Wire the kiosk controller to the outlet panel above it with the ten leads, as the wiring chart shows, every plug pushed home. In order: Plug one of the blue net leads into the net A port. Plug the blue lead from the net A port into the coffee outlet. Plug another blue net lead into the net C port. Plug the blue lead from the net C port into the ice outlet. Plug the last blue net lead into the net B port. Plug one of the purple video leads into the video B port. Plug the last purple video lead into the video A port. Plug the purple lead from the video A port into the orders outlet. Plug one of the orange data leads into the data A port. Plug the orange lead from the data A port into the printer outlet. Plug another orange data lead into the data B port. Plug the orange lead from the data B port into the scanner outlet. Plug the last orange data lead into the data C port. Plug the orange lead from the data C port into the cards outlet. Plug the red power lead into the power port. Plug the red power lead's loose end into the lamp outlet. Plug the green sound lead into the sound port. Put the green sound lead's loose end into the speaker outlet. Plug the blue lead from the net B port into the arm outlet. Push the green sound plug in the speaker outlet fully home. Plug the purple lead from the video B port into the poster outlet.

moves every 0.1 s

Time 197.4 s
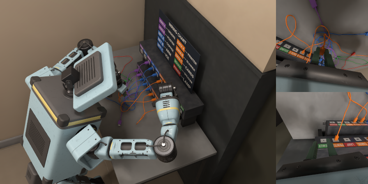C547 R552789492527594521439500579030e532751404 L483809536523594523430500571016e422757586

L556495493500516499500e524499482
L556495494500515499500e525503480
L556494495500515499500e525508479
L556495495500515499500e525505476
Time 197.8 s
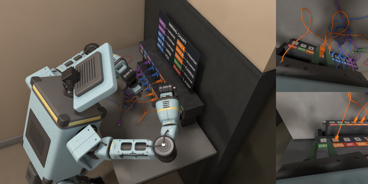C547 R552789492527594521439500579030e532751404 L507807533528595517449500586016e433758577

L553499496500514499500e523503475
L543509498500510499500
L531521501500506499500
L519527503500503499500
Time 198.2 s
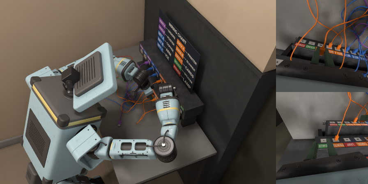C547 R552789492527594521439500579030e532751404 L524812531531594512462500592016e442762567

L511528504
L507529504
L506529504
L506529504500500500500
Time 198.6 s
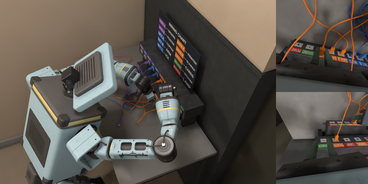C547 R552789492527594521439500579030e532751404 L527825533531594512462501592016e444769565

L506528503e503512496
L506526502
L505522502
L503512502
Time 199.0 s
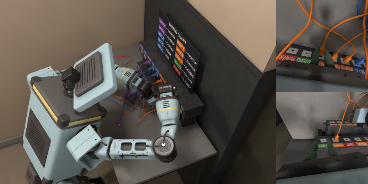C547 R552789492527594521439500579030e532751404 L530835534531594512462500592016e445775563

L501504501
hold
hold
L503500501
L507500503500501501500
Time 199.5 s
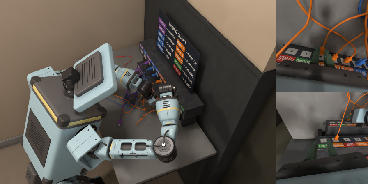C547 R552789492527594521439500579030e532751404 L530835534531594512462500592016e445775562

L508500503
L507500503
L507500503
L508500504
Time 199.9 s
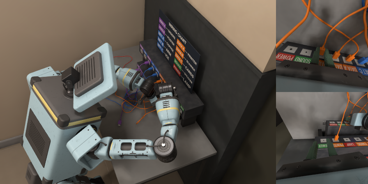C547 R552788492528594521439500579030e532751404 L533835535530595512463500593016e447776560

R501500500 L509500504501500499500
L509500504
hold
hold
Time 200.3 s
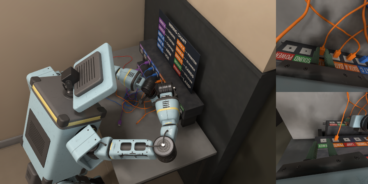C547 R552788492528594521439500579030e532751404 L534835536529595512463499593016e448776558

L501500501
L498500499
L497500499
hold
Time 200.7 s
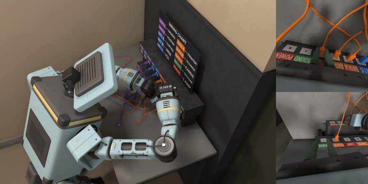C547 R553789492527594521439500579030e532751404 L534836536531594513463500593016e447776560

hold
L498500499500500501515
L498500499500500501514
hold
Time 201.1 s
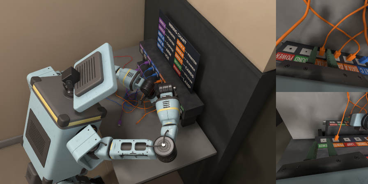C547 R552788492527594521439500579030e532751404 L534836535531594513463499593030e447776559

hold
L500498500
L499487500
L497474499
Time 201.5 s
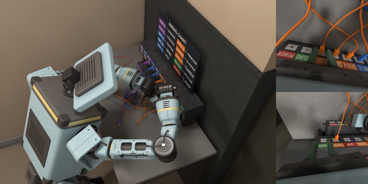C547 R552789492527594521439500579030e532751404 L533832536530594513463499593030e447775560

L491461496e495476509
L484453493e492471512
L480449493e490472513
L477452496499497500500e488473514
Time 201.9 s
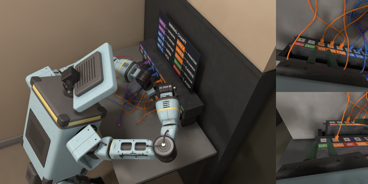C547 R552789492527594521439500579030e532751404 L526811533531594513462500593030e444764565

L469466509499489500500
L461480524500480500500
L457494534500475501500
L456501539500472501500e471498529
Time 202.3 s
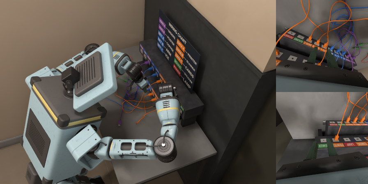C547 R552789492527594521439500579030e532751404 L510804544526594521437500577030e434758575

L456505540500471500500e470498527
L456505540500471500500e468500526
L456505539499471501500e469502523
L456507538499471501500e469504521
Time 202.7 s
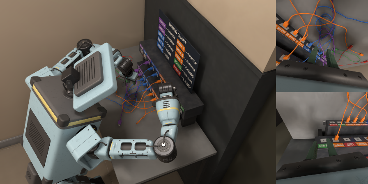C547 R552789492527594521439500579030e532751404 L491806561515594530410500544030e421758587

L461505534500475500500e470502518
L468504528500479500500
L477502520500485501500
L483503514500489501500
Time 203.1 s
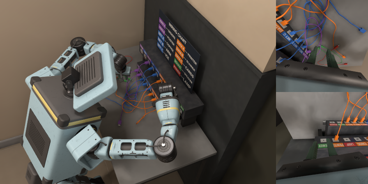C547 R552788492527594521439500579030e532751404 L478807572506594533401500517030e410759593

L491501508
hold
L500500500
hold
L499501501500499500500
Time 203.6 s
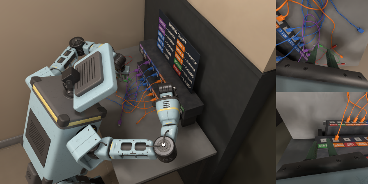C547 R552788492527594521439500579030e532751404 L477808573505594533401500514030e408759594

L494503508500495500500
L487505517500491500500
L478508526500486500500
L472511533500482500500e474504509
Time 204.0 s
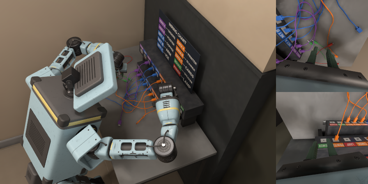C547 R552789492527594521439500579030e532751404 L470810581499594533400500497030e402761596

L470512537501480500500e471504509
L469511538501479500500e470506508
L468512538500478501500e472506506
L469512537500479500500
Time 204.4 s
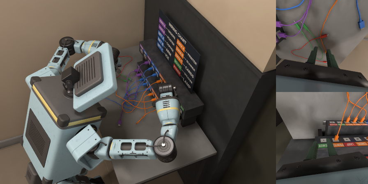C547 R552788492527594521439500579030e532751404 L456815598488594532406500466030e389763600

L469512537500479500500
L468513537500479500500
L469511537501479500500
L470512536501479500500
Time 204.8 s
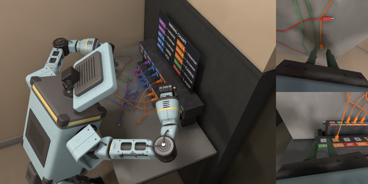C547 R552788492527594521439500579030e532751404 L442821614479594527422500438030e378767601

L472515534500481500500e482503500
L475518529500484501500
L485519519500490501500
L494519508500495500500
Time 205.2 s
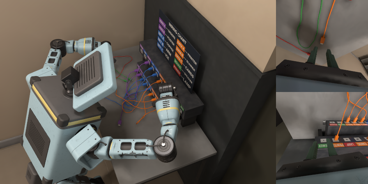C547 R552789492527594521439500579030e532751404 L434829625473594522436499423030e373769601

L499511502
hold
hold
hold
L500509499
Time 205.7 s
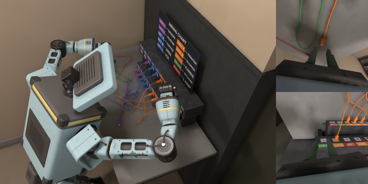C547 R552788492527594521439500579030e532751404 L434830625473594522436500423030e373770601

L501517499
L501522499
L502523499
L501521499
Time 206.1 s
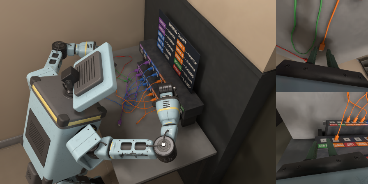C547 R552788492527594521439500579030e532751404 L434839624473594522436500423030e374774601

L501516500
L500508500
hold
hold
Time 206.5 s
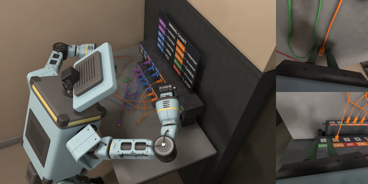C547 R552788492527594521439500579030e532751404 L434843624473594522436500423030e374775601

L500501500500500500470
hold
hold
hold
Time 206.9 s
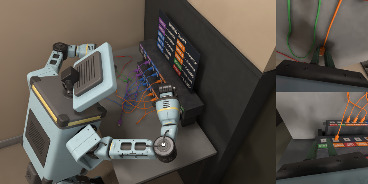C547 R552788492527594521439500579030e532751404 L434843624473594522436500423016e374775601

hold
hold
L500489500e498492501
L499476499500501499500
L497464489500505499500
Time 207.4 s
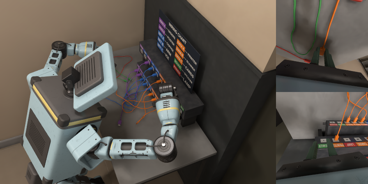C547 R552789492527594521439500579030e532751404 L434836624474594522435500424016e373773601

L494462478500510500500
L491470464500516501500
L489482454500520501500
L491488449500523501500
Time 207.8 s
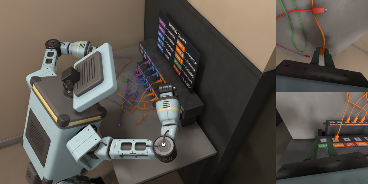C547 R552788492527594521439500579030e532751404 L430825607481594529418501443016e365769601

L494490448499525500500e491494498
L501490448499527500500e499493500
L509489449499528501500e513494502
L521489451500529501500e529495503
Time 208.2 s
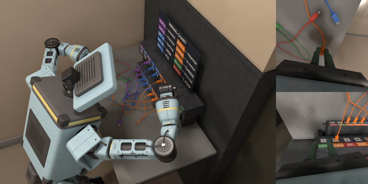C547 R552789492527594521439500579030e532751404 L432820585494594534402500481016e365766601

L531488455500529500500e539493502
L535489456499528500500e546492499
L537490457499527500500e548492497
L540490461499526500500e549492493
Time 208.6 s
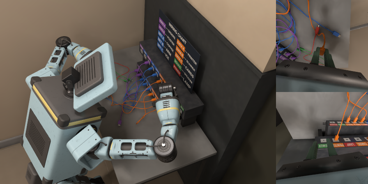C547 R552789492527594521439500579030e532751404 L447815566508594533403500522016e384763601

L543490465499525500500
L547490470500523500500
L550491475500522500500
L552491479500520500500
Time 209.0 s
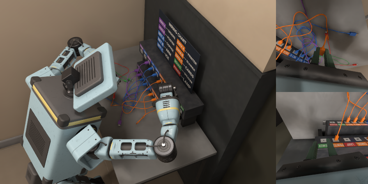C547 R552789492527594521439500579030e532751404 L468811554518594528416499554016e404761596

L552492482500519499500e535495484
L553493485500518499500e532493483
L554493488500517499500
L554493489499516499500
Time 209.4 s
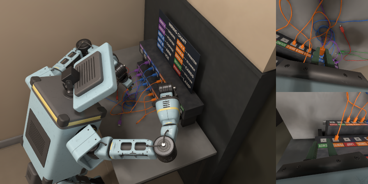C547 R552788492527594521439500579030e532751404 L491808547525594523433500575016e419758588

L554494490499516500500
L555494491500515500500
L554494491500514499500
L553495493500514499500
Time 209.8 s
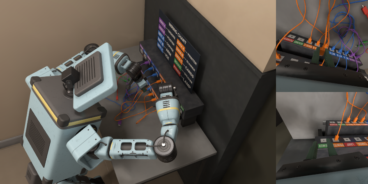C547 R552788492527594521439500579030e532751404 L515805542529595516452500588016e433759577

L552496496500513499500
L546500501500509499500e524500471
L538504506501505499500
L529505509
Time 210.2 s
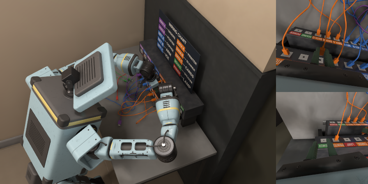C547 R552789492527594521439500579030e532751404 L534806543530594512463500593016e444760564

L521505510
L511503507
hold
hold
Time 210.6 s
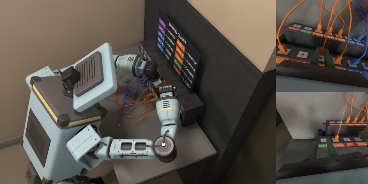C547 R552788492527594521439500579030e532751404 L538807545531594512463500593016e447761559

hold
hold
hold
L504500503499500501500
L507500505
